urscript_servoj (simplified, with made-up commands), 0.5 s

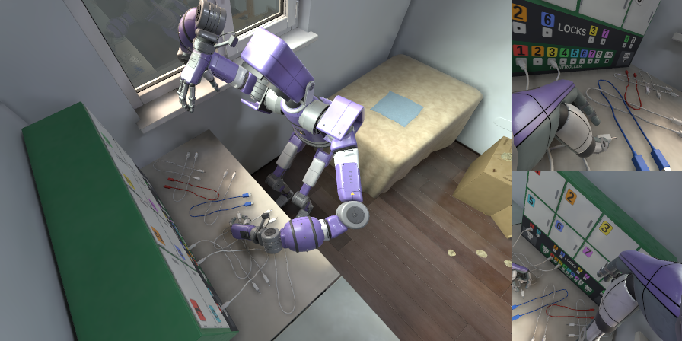R joints 169 42 -69 100 -78 115 -118, 391 -154 489, 0 0 -100, 100 0 0, 96, tips 15 -12 123, 21 106 124, 4 106 125, -13 107 122. L joints 92 45 -72 87 120 -46 -2, 520 43 35, -45 -62 -65, -81 58 1, 12, tips 15 -28 124, 15 -66 125, 6 -43 74, -10 -40 66. Torso joints 342. Base. Camera 717 407 1006, -36 -41 -84, -66 75 -7
right: servoj([2.9449, 0.7366, -1.2077, 1.7416, -1.3542, 2.0107, -2.0656])
right: rq_move(0)
right: set_thumb([0.015, -0.012, 0.123])
right: set_index([0.021, 0.106, 0.124])
right: set_middle([0.004, 0.106, 0.125])
right: set_ring([-0.013, 0.107, 0.122])
left: servoj([1.5977, 0.7898, -1.2634, 1.5254, 2.1013, -0.8047, -0.0367])
left: rq_move(223)
left: set_thumb([0.015, -0.028, 0.124])
left: set_index([0.015, -0.066, 0.125])
left: set_middle([0.006, -0.043, 0.074])
left: set_ring([-0.010, -0.040, 0.066])
set_torso([0.342])
set_base([0.000, 0.000, 0.0000])

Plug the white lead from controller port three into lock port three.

left: servoj([1.5558, 0.7679, -1.2669, 1.5168, 2.0840, -0.7761, -0.0593])
left: rq_move(222)
left: set_index([0.015, -0.066, 0.126])
set_base([0.000, 0.000, 0.0001])
